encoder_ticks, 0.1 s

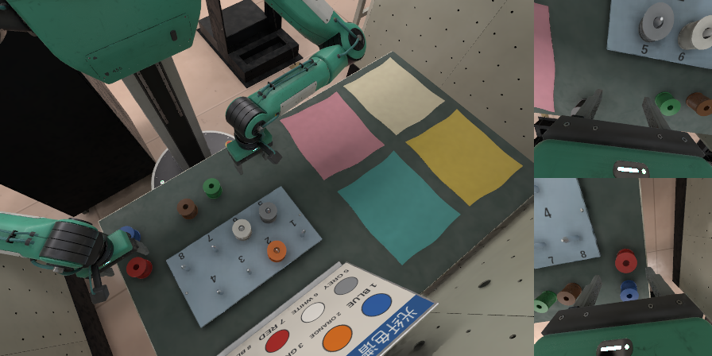R joints 22 52 -38 119 55 -98 46, 453 -301 909, 0 1 -100, 0 -100 -1, 82. L joints 44 35 -74 124 52 -98 80, 395 105 903, 1 -1 -100, 0 -100 1, 75. Torso joints 745. Base. Camera 739 -59 1610, -36 22 -91, 56 83 -2
2301,2634,1620,3404,2669,928,2573,82,2551,2450,1209,3454,2641,928,2957,75,745,0,0,2048

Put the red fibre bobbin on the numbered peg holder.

2290,2637,1616,3385,2657,952,2558,82,2514,2526,1203,3534,2620,938,2969,78,745,0,0,2048
